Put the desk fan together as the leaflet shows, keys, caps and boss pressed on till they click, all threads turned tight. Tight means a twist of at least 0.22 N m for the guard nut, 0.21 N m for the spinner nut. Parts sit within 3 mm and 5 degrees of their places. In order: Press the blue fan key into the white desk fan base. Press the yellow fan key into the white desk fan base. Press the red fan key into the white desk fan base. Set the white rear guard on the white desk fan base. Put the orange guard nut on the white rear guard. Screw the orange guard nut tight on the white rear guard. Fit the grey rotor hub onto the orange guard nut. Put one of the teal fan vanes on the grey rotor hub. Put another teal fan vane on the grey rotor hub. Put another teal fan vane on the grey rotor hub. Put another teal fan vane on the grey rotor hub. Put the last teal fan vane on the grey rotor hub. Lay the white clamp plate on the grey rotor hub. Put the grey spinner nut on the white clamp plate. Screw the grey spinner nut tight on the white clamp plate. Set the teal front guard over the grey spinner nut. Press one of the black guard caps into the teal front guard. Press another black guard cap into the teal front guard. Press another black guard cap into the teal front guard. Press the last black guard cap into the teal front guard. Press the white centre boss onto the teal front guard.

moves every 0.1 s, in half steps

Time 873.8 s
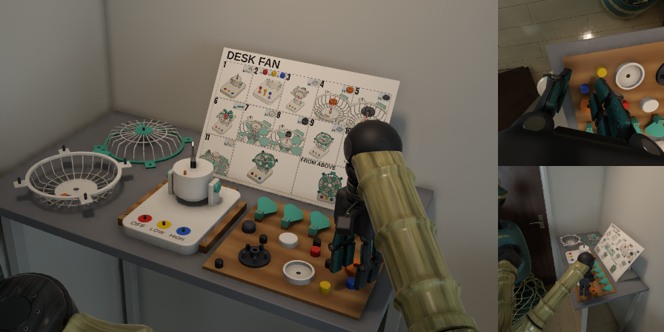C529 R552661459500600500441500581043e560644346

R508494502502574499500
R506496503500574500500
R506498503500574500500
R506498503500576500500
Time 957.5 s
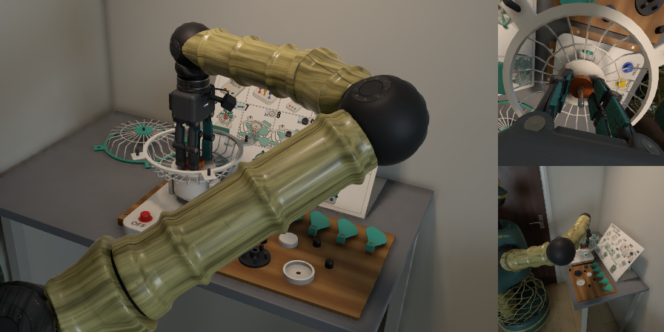C529 R477646527500600500444500417039e546579430

R497500504502608499500e483468493
R499500503502608499500
R499500503502608499500e480466492
R499500503502612499500
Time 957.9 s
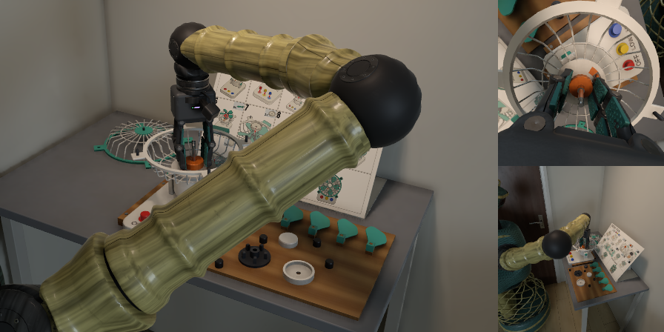C529 R477646527500600500402500480040e543572428

R499500503500614500500e476460493
R499500503500616500500
R499500503502614499500e471456493
R501498502502614499500
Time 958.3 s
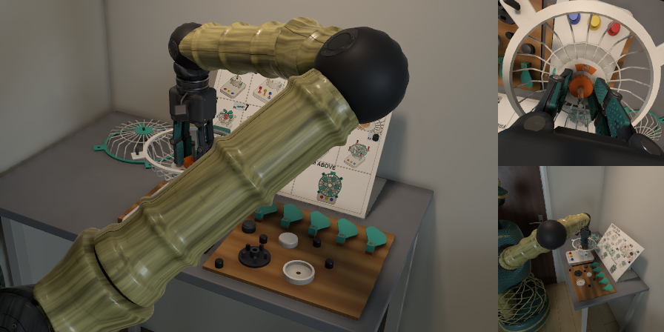C529 R477646527500600500419500558040e537563427

R501498502500614500500e466454491
R501498502500574500500
R501498502502530499500
R501498502502510499500
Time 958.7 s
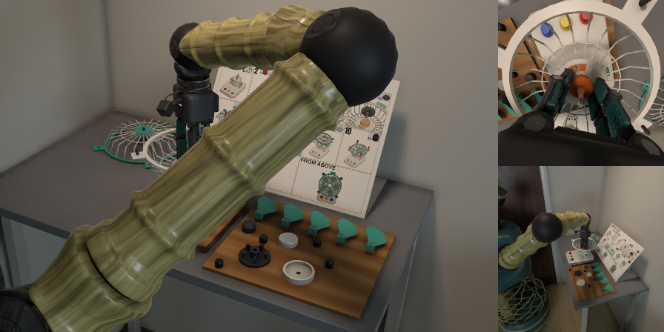C529 R477646527500600500450500586040e532557426

hold
R501498502500506500510
R501498502500506500509
hold
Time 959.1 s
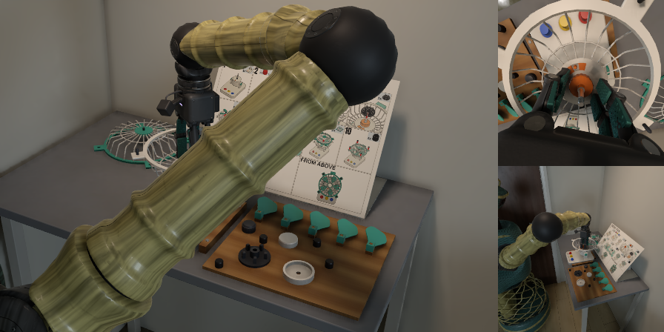C529 R477646527499600500451500587049e532557426

hold
R497498499
R497482499
R498462501
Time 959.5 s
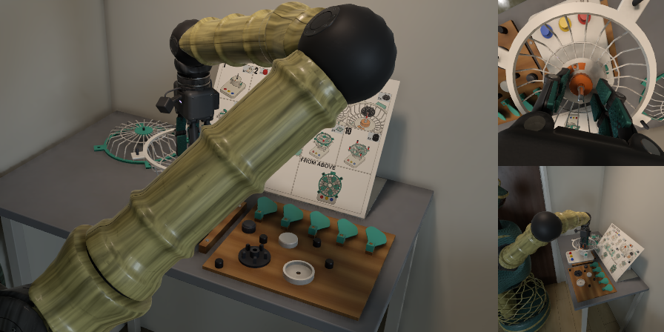C529 R477643527500600500452500588049e532556425

R498448501e495490487
R501444497e497490486
R511446487500496500500e504494473
R521452471499492498540e514502458
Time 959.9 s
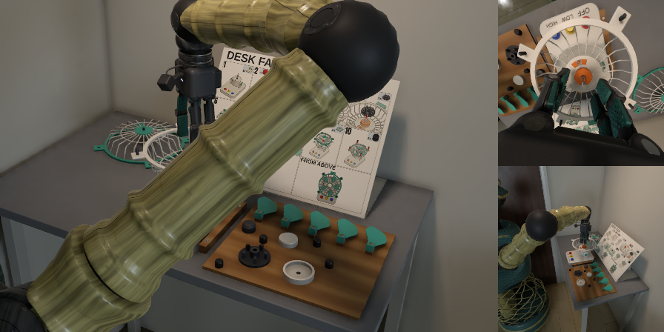C529 R479632525500600500450500587049e531554421

R536470444499486498540e532520437
R552488427500482500538e549536417
R559496416500480500500e554548410
R560496413500478500500e553556408
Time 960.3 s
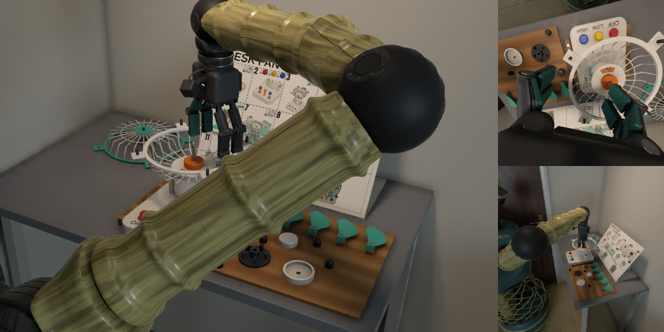C529 R489629512500600501441499580090e541561404

R559502416497478499500e552566411
R558512417497478499500e549576417
R554532423497478499500e548586424
R550550428497476499500
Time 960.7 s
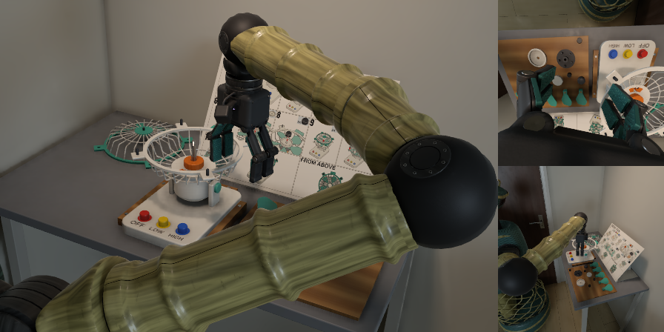C529 R503633492499600501426499567090e553579385

R543564436497478499500
R537572446499480498500
R522570465499488498500e532596476
R509566486497494499500e528584501
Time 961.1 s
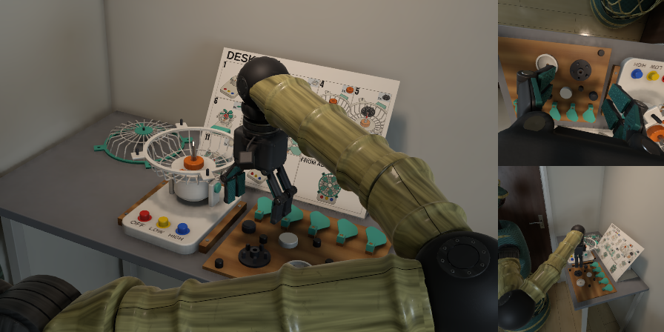C529 R510648483499600501419499558090e561601375

R501564497497498499500e522572511
R497562499e516562509
R499554498e510540502
R500546500e505528502
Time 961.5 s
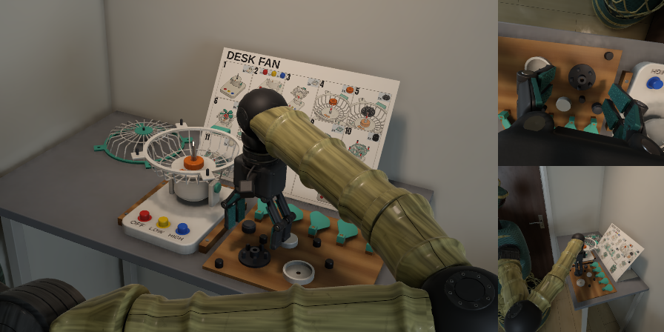C529 R510661483500600500418500558090e565613377

R498528501e503514501
hold
hold
hold
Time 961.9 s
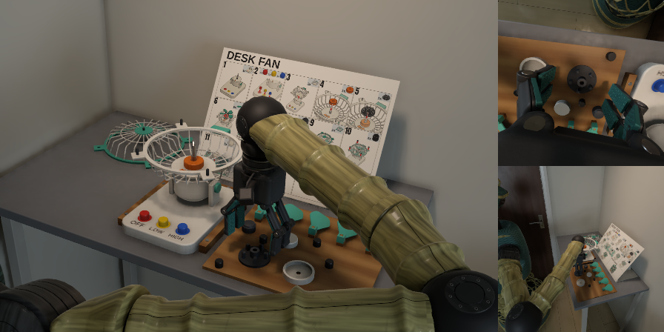C529 R510663483500600500418500558090e565615377

R497510499500500500484
R496522500
R498524501
R498520501
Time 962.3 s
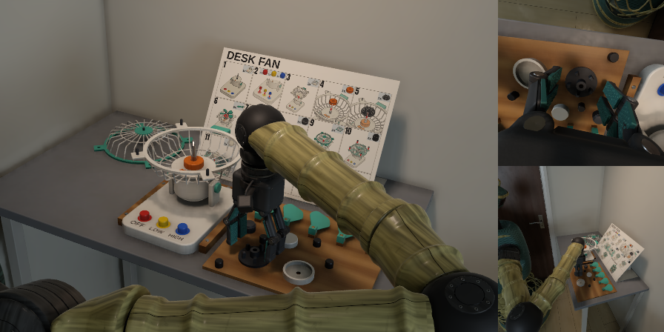C529 R510667483500600500418500558074e565616377

R498518501
R498516501
R499516498
R499514498
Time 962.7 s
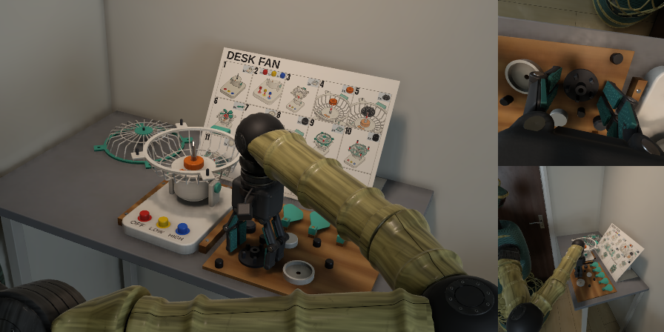C529 R510671483500600500418500558074e565617377

R500508500
R498502501
hold
R498500501500500500473
hold
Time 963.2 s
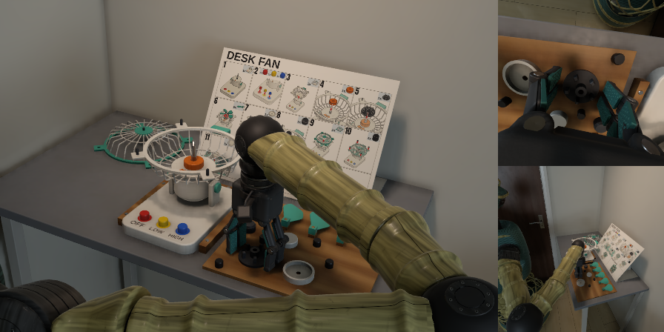C529 R510672483500600500418500558074e566617377

hold
hold
hold
hold
R499476498
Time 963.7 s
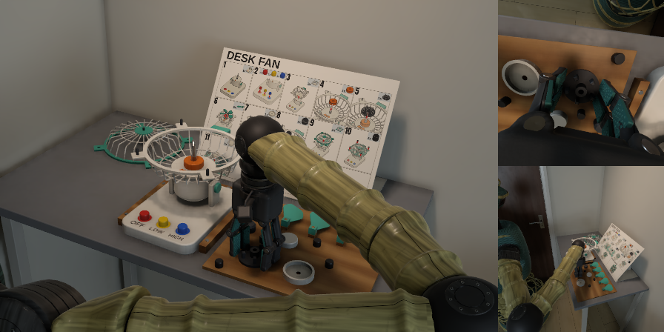C529 R510672483500600500418500558058e566617377

R499452498
R498440501
R498438501
R499436503
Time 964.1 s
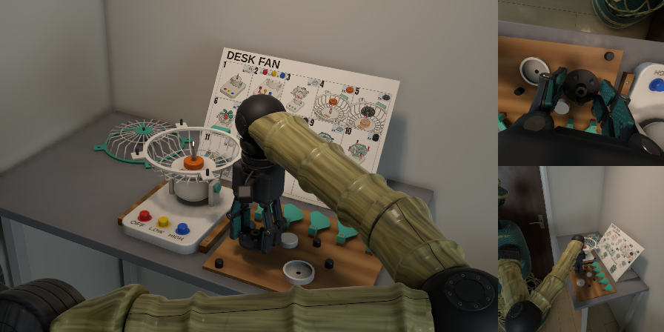C529 R509662483500600500418500558058e565614377

R498436501
R498436501
R496434505
R484426522500504500500e486442525
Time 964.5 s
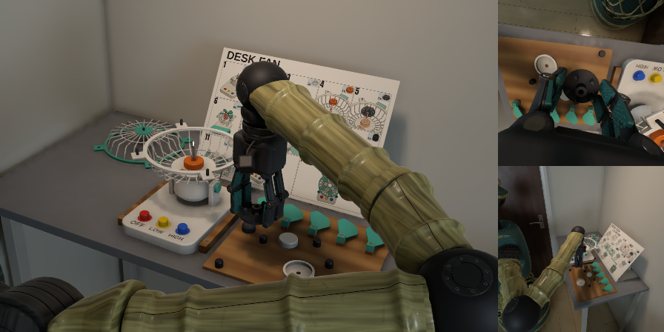C529 R509646483500600500418500558058e563607378

R472420540499506498500e481420544
R458424557499508498500
R450436568500508500500
R444458578503508501500
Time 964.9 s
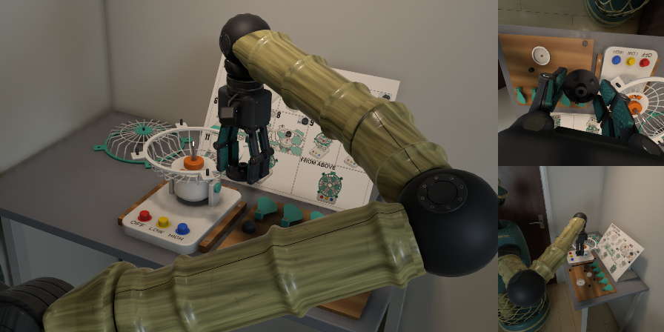C529 R502632492501600499421501562058e557587390

R440482587503508501500e459424585
R437496590503508501500e458434591
R437500590501508502500e454442593
R437500586503506501500e453450591
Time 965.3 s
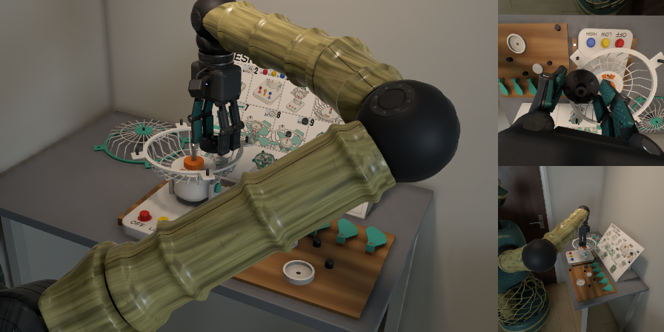C529 R489628511500600499425501566058e547571410

R441504581503506501500e455462585
R456512562503506501500e467476565
R473518539e483492541
R489514517
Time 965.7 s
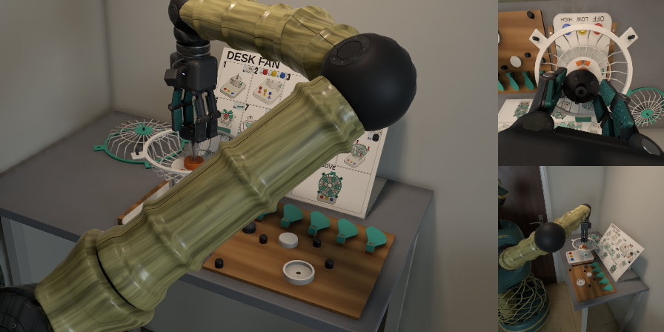C529 R477630527500600499428501570058e539564424

hold
hold
hold
R500510500
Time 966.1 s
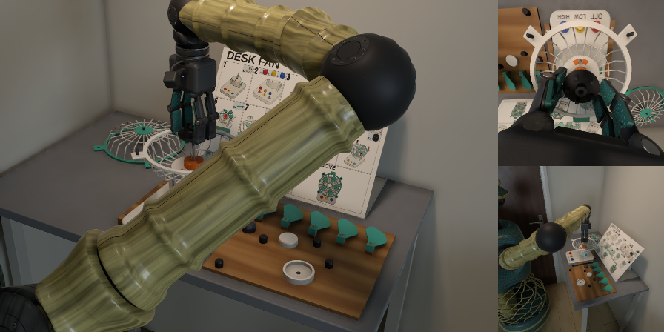C529 R477631527500600500428500570058e539565425

R502520499
R502520499
R499514498
R500510500
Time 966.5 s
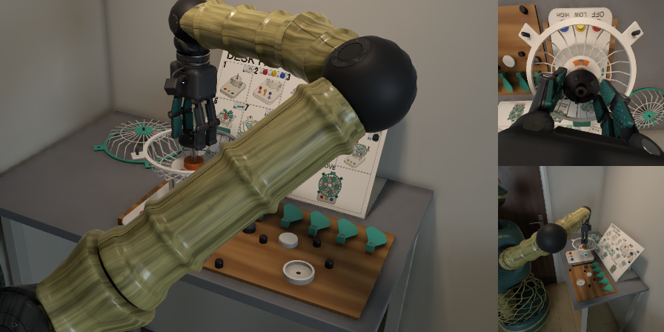C529 R477634527500600500428500570058e539566425

R500504500
hold
hold
R498510501
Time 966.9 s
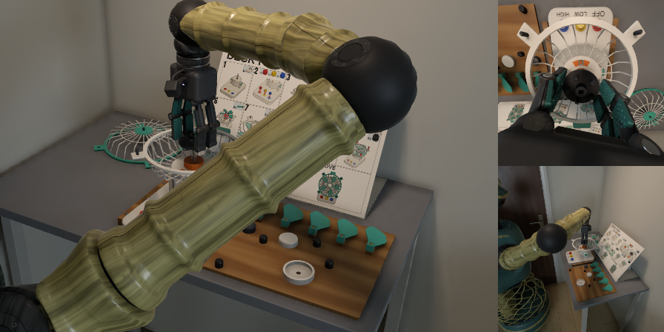C529 R477635527500600500428500570058e539566425

R498520501
R500524500
R500522500e506512503
R499520498e506512506
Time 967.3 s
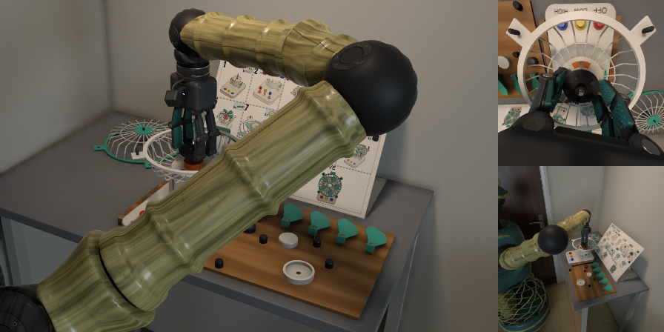C529 R477640527500600500428500570058e540567426

R500520500e505508504
R500512500
hold
hold
R498502501500500500510
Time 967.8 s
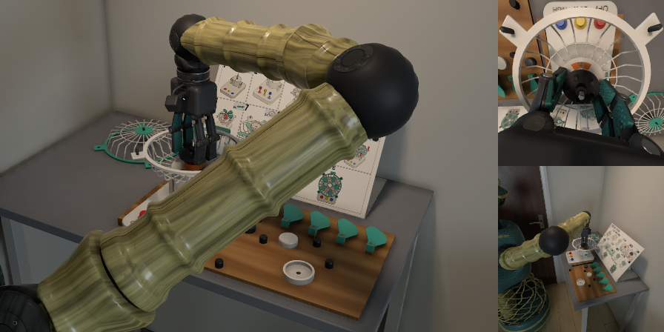C529 R477642527500600500428500570058e541568427

R498502501500500500509
hold
R499500498
R499488498
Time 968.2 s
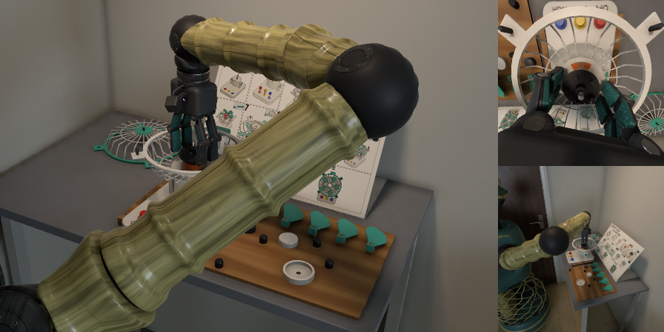C529 R477643527500600500428500570067e541568427

R500470500
R498452501
R500442500e491486491
R522448495503494494460e505496475
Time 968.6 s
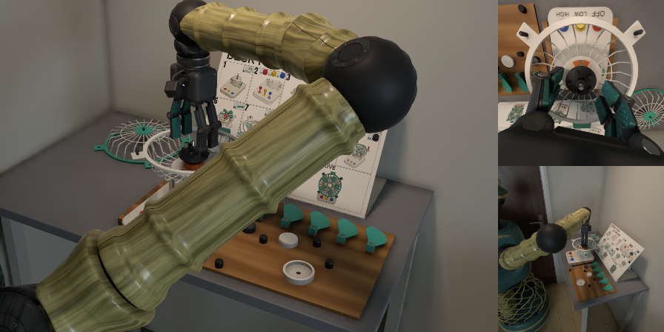C529 R477633527500600501428499570067e539566425

R560468484511484487460e525514448
R589482475518476483461e541532424
R599490470522474482500e550548412
R600492471525472482500e552560406
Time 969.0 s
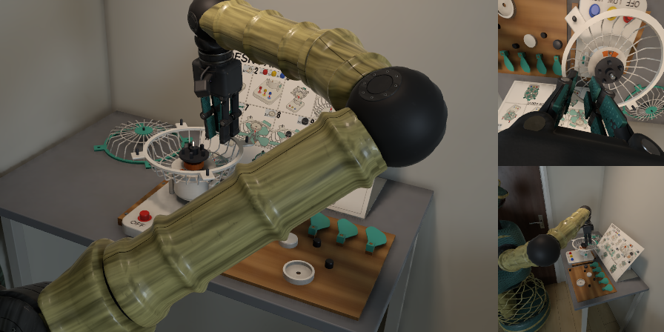C529 R494628523509599514418500558022e547572410

R600494471525472482500e552572402
R584508475522476486500e543576420
R556530486515484490500e534566445
R528550494508492494500
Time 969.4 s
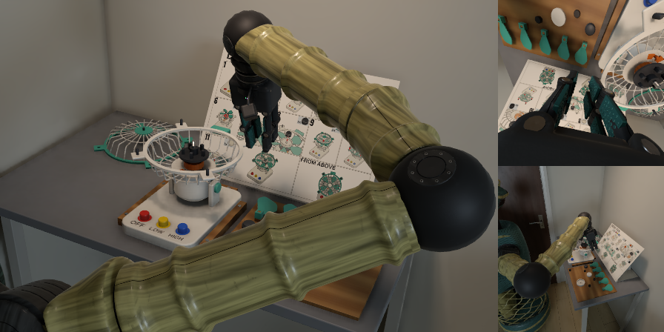C529 R512631518514594531409499543022e557587394

R508558498
R499560498
R497562499
R499560498
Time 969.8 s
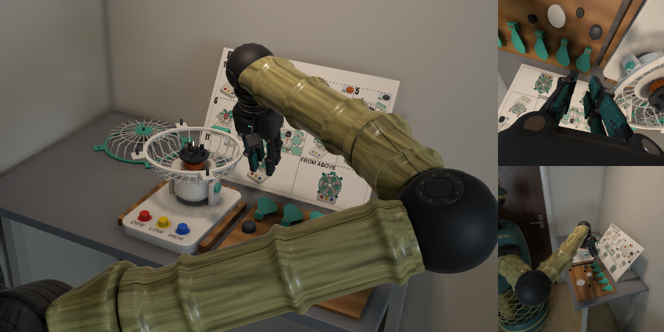C529 R513644518515593533409500542022e559593392

R500560500e509526504
R497558499
R498554501
R499538498
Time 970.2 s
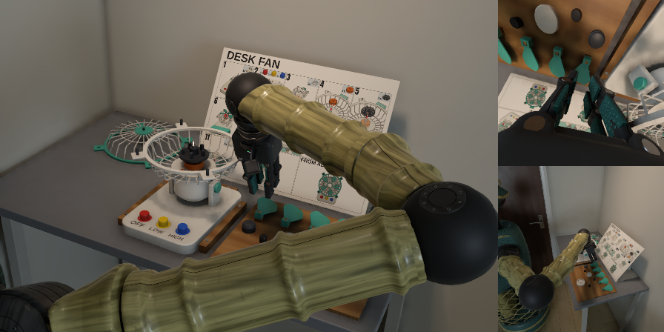C529 R514657518515593533409500542022e561597394

R499518498
hold
hold
hold
hold
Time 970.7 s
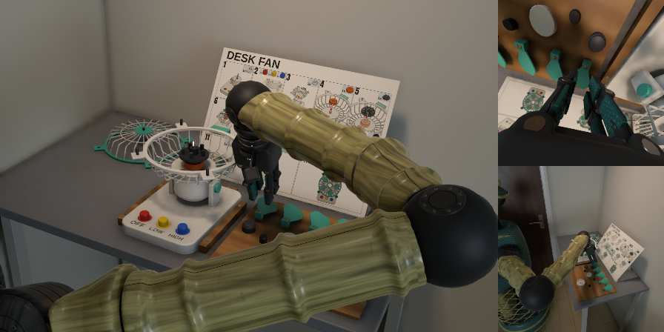C529 R514659518515593533409500542022e561598394

R498510501500500500497
R498522501
R498526501
R497524499
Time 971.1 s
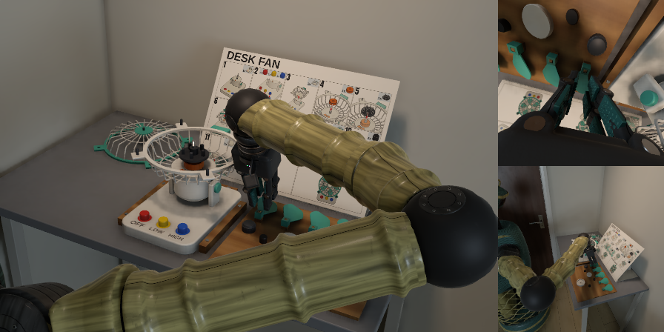C529 R513664518515593533409500542019e561599394

R499520498
R500516500
R498510501
hold
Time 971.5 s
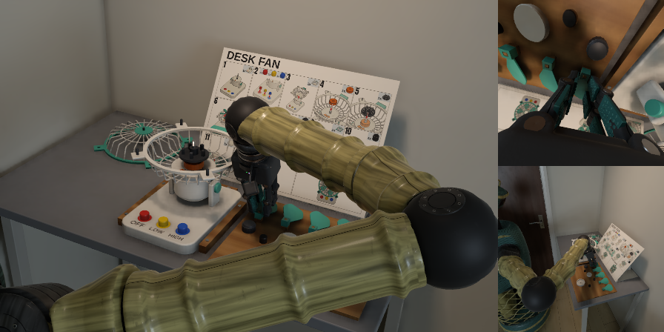C529 R513667518515593533409500542019e562599395

hold
R499498498500500500481
hold
hold
hold
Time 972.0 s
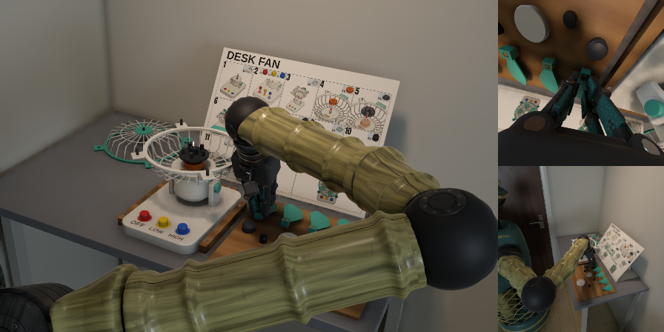C529 R513667518515593533409500542014e562599394

hold
hold
R498480501
R498462501e500496496
R498454501
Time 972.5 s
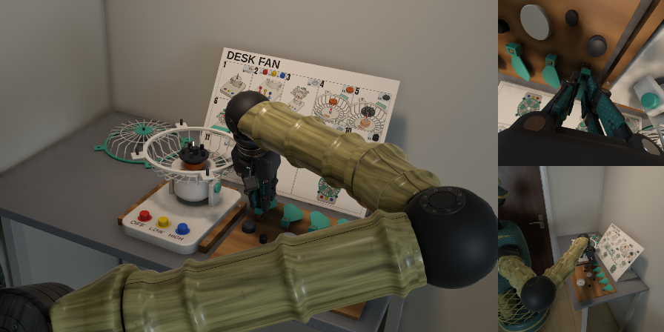C529 R513664518515593533409500542013e562599394

R500456500
R500454500
R498454501
R498454501
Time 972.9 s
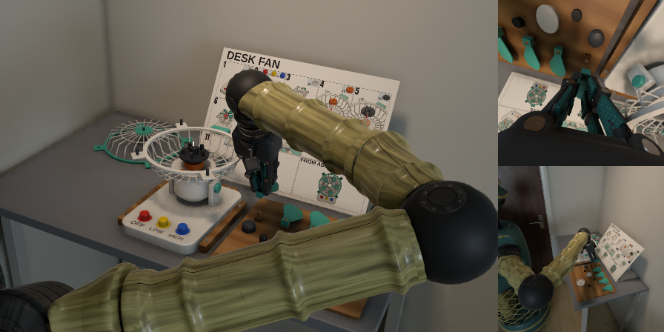C529 R513654518515593533409500542013e560596393

R500456500
R500454500
R498454501
R496456502e496488500
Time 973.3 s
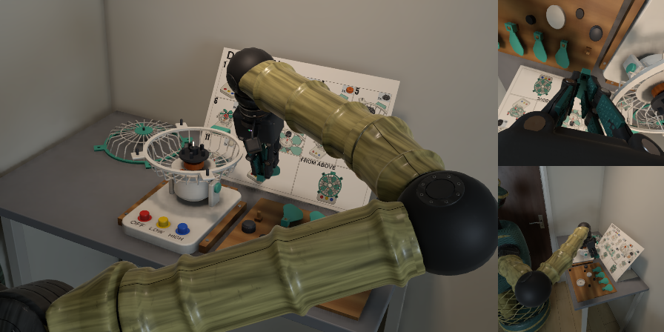C529 R514644518515593533409500542013e559592392

R498456501e496490500
R500456500e496488500
R500454500
R498454501
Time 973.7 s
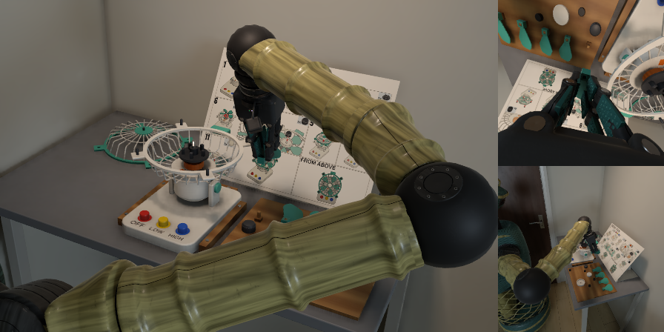C529 R513634518515593533409500542013e558590392

R491456505500502500500
R465466519500512500500
R437480536500522500500
R415490548499526498500e452422580
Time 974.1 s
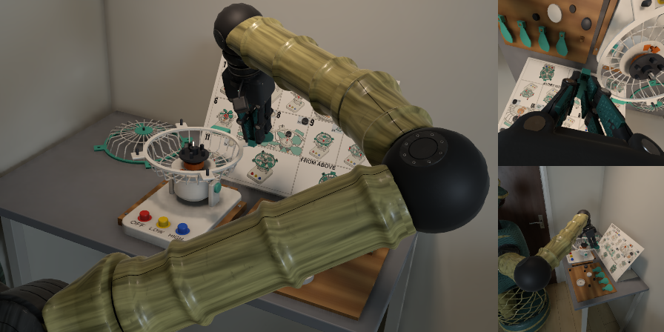C529 R507626522517593531413500549013e553579399

R405496551500530500500e445422588
R408502549502530499500e439426589
R417504544503528501500e439436580
R444518530501518502500e460466557
